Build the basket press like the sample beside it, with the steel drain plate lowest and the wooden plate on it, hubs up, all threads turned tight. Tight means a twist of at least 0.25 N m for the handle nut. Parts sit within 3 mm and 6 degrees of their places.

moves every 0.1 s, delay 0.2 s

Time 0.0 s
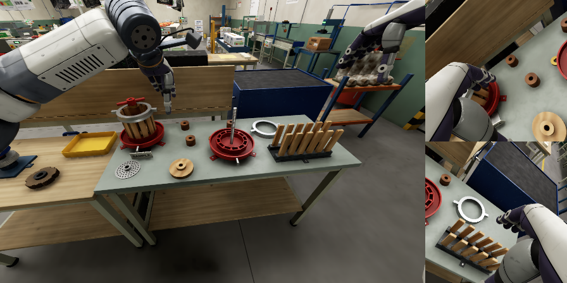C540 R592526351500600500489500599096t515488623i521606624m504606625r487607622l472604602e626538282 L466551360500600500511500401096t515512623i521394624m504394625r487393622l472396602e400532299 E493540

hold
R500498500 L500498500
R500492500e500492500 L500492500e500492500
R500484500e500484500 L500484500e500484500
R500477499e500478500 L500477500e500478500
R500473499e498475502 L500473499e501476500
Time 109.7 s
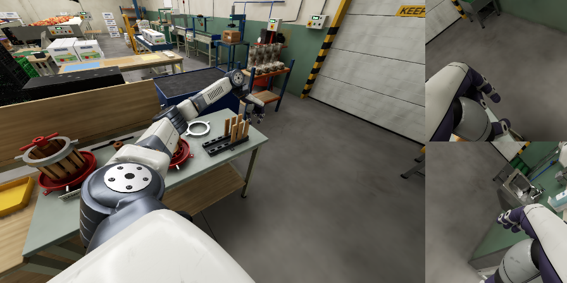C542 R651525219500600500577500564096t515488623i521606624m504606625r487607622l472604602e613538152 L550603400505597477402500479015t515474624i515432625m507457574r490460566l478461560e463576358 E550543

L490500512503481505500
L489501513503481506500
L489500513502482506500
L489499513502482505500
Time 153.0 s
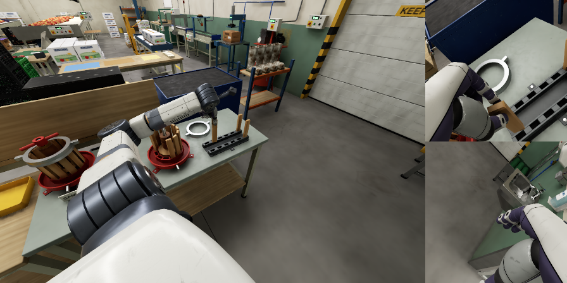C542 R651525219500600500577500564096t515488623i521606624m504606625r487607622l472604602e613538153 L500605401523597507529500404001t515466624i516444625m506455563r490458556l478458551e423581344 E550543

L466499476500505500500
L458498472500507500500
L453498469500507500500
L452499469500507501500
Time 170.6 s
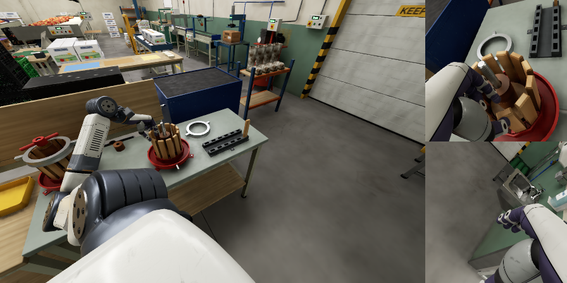C542 R651525219500600500577500564096t515488623i521606624m504606625r487607622l472604602e613538153 L431611381521597490455500410012t515472624i515433626m506457571r490459564l478460558e401605295 E550543

L501472501l500501501e493486511
L501461500
L500456499
L499462499
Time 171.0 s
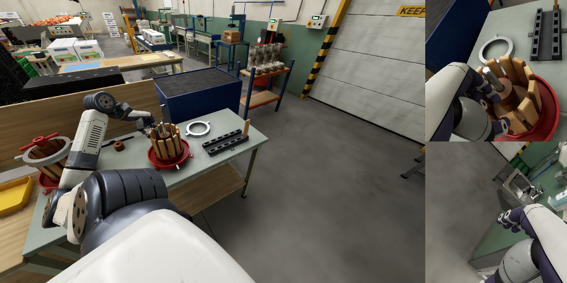C542 R651525219500600500577500564096t515488623i521606624m504606625r487607622l472604602e613538153 L431605381521597490455500410012t515472624i515433626m506457574r490459566l479461559e399602298 E550543

L500473500
L500487500
L500496500
L500500500
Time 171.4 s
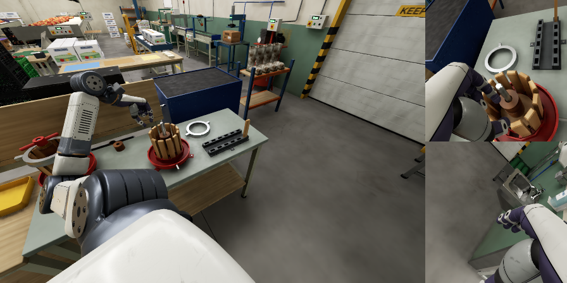C542 R651525219500600500577500564096t515488623i521606624m504606625r487607622l472604602e613538153 L431589381521597490456500410012t515472624i515433626m506457574r490459566l478461560e397595305 E550543

hold
hold
Le504504503
Le510510508
Le515514513
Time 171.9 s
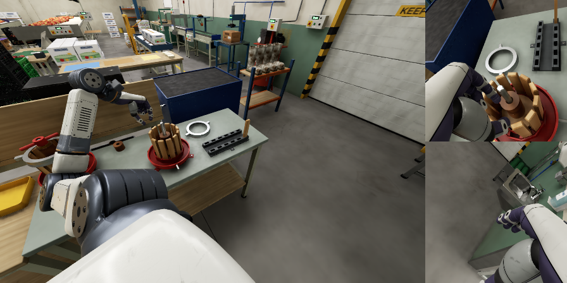C542 R651525219500600500577500564096t515488623i521606624m504606625r487607622l472604602e613538153 L431588381521597490455500410012t515472624i515433626m506457574r490459566l478461560e397595305 E550543

Le518515515
Le518513515
Le514510512
hold
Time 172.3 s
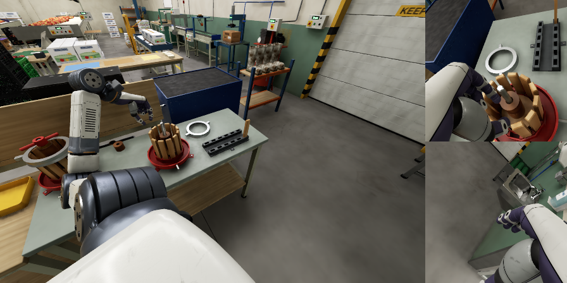C542 R651525219500600500577500564096t515488623i521606624m504606625r487607622l472604602e613538153 L431589381521597490455500410012t515472624i515433626m506457574r490459566l478461560e403601309 E550543

hold
hold
L501499500500500501500
L506498501502500504500e494494497
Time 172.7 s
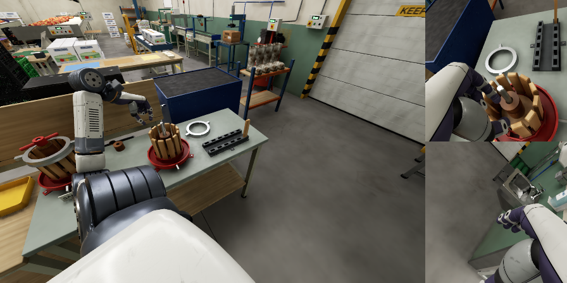C542 R651525219500600500577500564096t515488623i521606624m504606625r487607622l472604602e613538153 L431588381521597490455500410012t515472624i515433626m506457574r490459566l478461560e406603312 E550543

L514497502504500509500e488489494
L521497502507501513500e485485493
L527499502508501516500e485483494
L529504501508501516500e489485497
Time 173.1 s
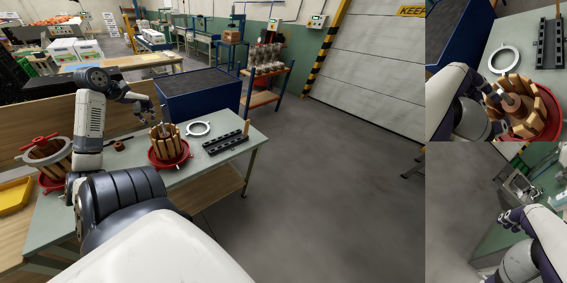C542 R651525219500600500577500564096t515488623i521606624m504606625r487607622l472604602e613538153 L434588382512599494455500410012t515472624i515433626m506457574r490459566l478461560e404601311 E550543

L529508500509501517500
L526511500509501517500
L525514499509501517500
L523517497509501517500
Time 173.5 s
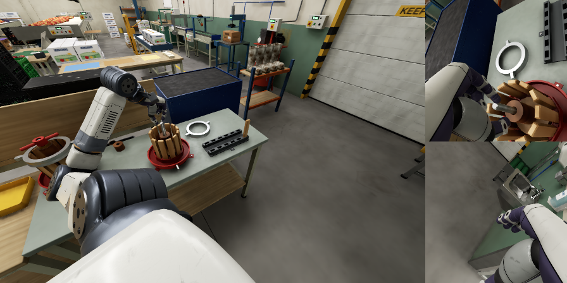C542 R651525219500600500577500564096t515488623i521606624m504606625r487607622l472604602e613538153 L445590382487599506454500411012t515472624i515433626m506457574r490459566l478461560e399594310 E550543

L521520496509500517500e498493504
L518521495508500517500e499493506
L517523495508501517500e497488507
L515525495509501517500
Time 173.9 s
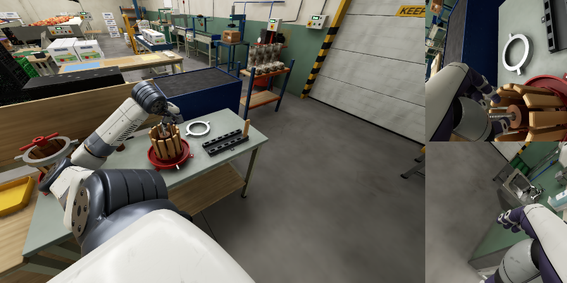C542 R651525219500600500577500564096t515488623i521606624m504606625r487607622l472604602e613538153 L453597382464591519454500411012t515472624i515433626m506457574r490459566l478461560e398591312 E550543

L512526495509501517500
L510526494509501517500
L509527494508501517500
L508528495508501517500e511483527
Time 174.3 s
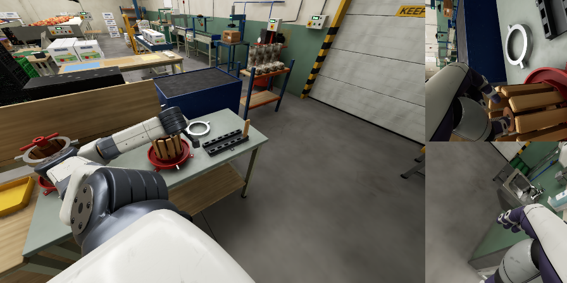C542 R651525219500600500577500564096t515488623i521606624m504606625r487607622l472604602e613538153 L458608380441574531452499412012t515472624i515433626m506457574r490459566l478461560e398583318 E550543

L506528496508500517500e515484531
L504525497507501515500
L502520497506501512500
L499519497505500511500e519489524
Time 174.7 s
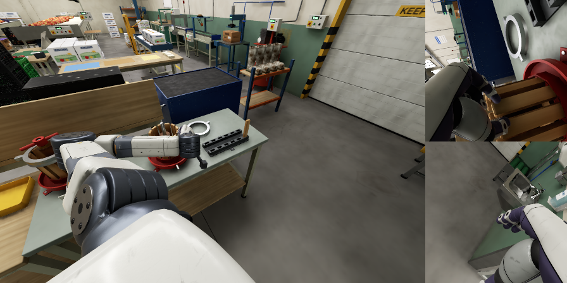C542 R651525219500600500577500564096t515488623i521606624m504606625r487607622l472604602e613538153 L460617378427556539452498412012t515472624i515433626m506457574r490459566l478461560e402577327 E550543

L497520499506500512500e513517507
L496526501507500515500e508542492
L496530501507501517500e509548487
L497530502508501517500e510540489
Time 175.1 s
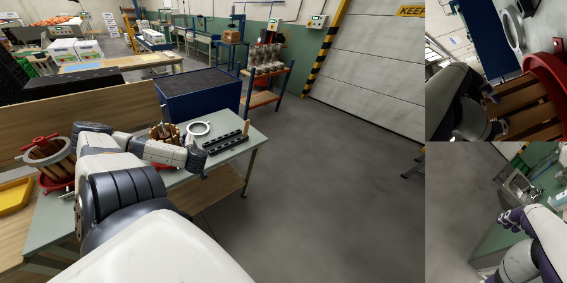C542 R651525219500600500577500564096t515488623i521606624m504606625r487607622l472604602e613538153 L459625378419538544452498412012t515472624i515433626m506457574r490459566l478461560e408575335 E550543

L498525502507501515500
L500519501505501511500
L500512500503501507500
hold
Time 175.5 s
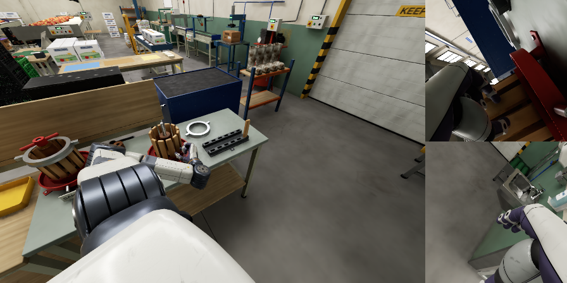C542 R651525219500600500577500564096t515488623i521606624m504606625r487607622l472604602e613538152 L458635379413514548452497413012t515472624i515433626m506457574r490459566l478461560e413592331 E550543

hold
L500501500
hold
Le499503497
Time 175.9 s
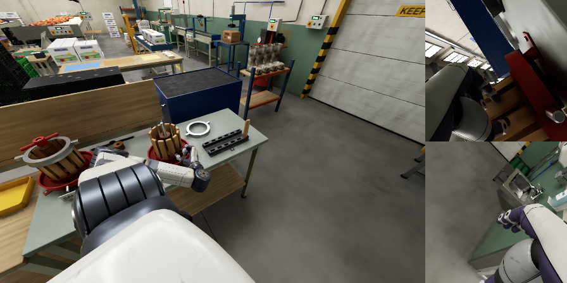C542 R651525219500600500577500564096t515488623i521606624m504606625r487607622l472604602e613538153 L458637379413510548451496413012t515472624i515433626m506457574r490459566l478461560e414595330 E550543

Le497510488
Le495518479
Le495523473
Le497524471
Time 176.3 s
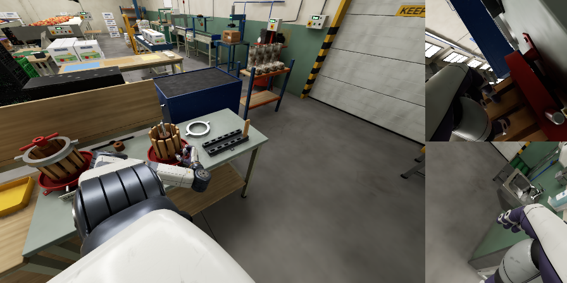C542 R651525219500600500577500564096t515488623i521606624m504606625r487607622l472604602e613538152 L458637379413510548451496413012t515472624i515433626m506457574r490459566l478461560e414597328 E550543

Le499524469
Le501525467
Le503523469
hold
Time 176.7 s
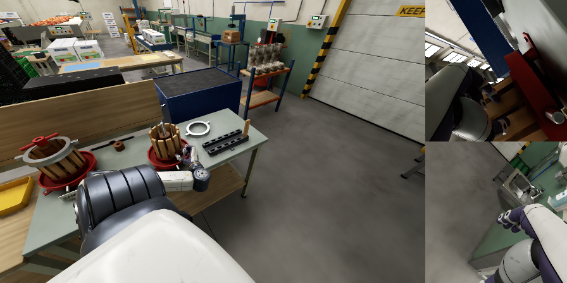C542 R651525219500600500577500564096t515488623i521606624m504606625r487607622l472604602e613538153 L458637379413510548451496413012t515472624i515433626m506457574r490459566l478461560e412607316 E550543

hold
hold
hold
hold
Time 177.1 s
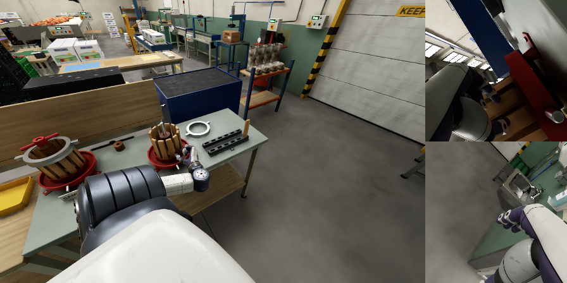C542 R651525219500600500577500564096t515488623i521606624m504606625r487607622l472604602e613538153 L458637379413510548451496413012t515472624i515433626m506457574r490459566l478461560e413613308 E550543

L511496506498502498500t500505501i500496500
L524492513496505495500t500509501i500492500
L536488520494508493500
L543486524492510491500
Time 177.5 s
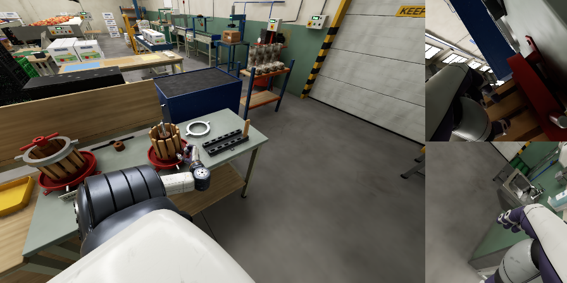C542 R651525219500600500577500564096t515488623i521606624m504606625r487607622l472604602e614538153 L461636381414513550449496414015t515474624i515432625m506457574r490459566l478461560e414613309 E550543

L546483525492511490500
L546482525492511490500
L546482525492511490500
L546482525491511490500e527499524
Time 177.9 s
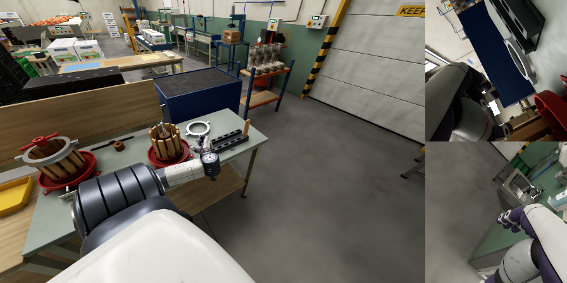C542 R651525219500600500577500564096t515488623i521606624m504606625r487607622l472604602e613538153 L480631391424528559437494422025t515481625i515425626m506457574r490459566l478461560e422615316 E550543

L546482525491511490500e527497524
L545482525492511490500e529496523
L546482525492511490500
L546483526492511490500
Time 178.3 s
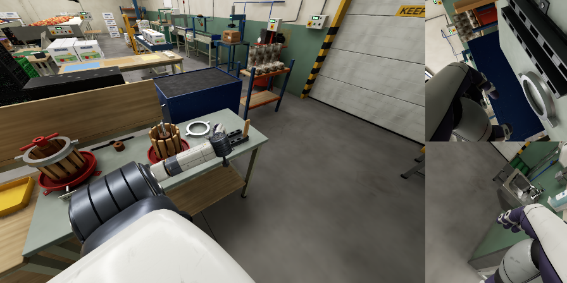C542 R651525219500600500577500564096t515488623i521606624m504606625r487607622l472604602e613538153 L500624401439546565425494434025t515481625i515425626m506457574r490459566l478461560e434616325 E550543

L546484526492511490500
L546485526493510491500
L547486527496506494500
L547489527498503497500
